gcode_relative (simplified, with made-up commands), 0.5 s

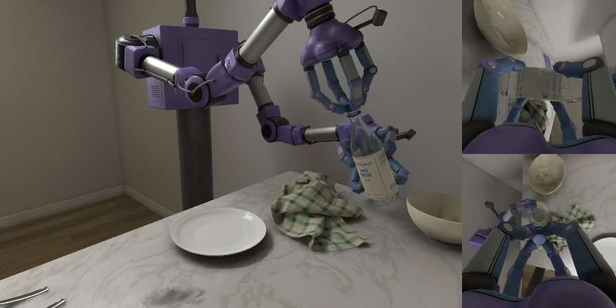R 772 -11 1176, 26 29 -92, -51 -77 -38, 25, tips 0 -22 178, 23 -1 177, 0 22 178, -22 0 178. L 814 48 1017, 62 -76 -18, 42 13 90, 86, tips 0 53 177, 53 3 178, -3 -52 177, -53 -7 178. Camera 1179 -618 1247, -79 55 -26, 57 82 -2

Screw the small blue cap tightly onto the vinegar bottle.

T1 G91 G1 X2.0 Y1.6 Z-5.1 A0.0 B0.0 C0.0 S10.1
T2 G91 G1 X0.0 Y0.0 Z0.0 A0.0 B0.0 C0.0 S71.0
